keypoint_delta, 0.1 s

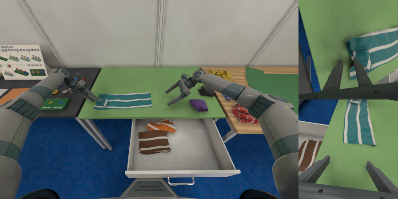R 139 602 553, -67 74 -1, -1 0 100, 110. L -427 640 573, 49 87 0, 87 -49 0, 33. Base. Head 0 48. Camera 1468, 0 75 67, 100 0 0

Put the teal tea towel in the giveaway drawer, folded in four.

R500500500500500500500500500 L494490500493507500491503500 B500500500
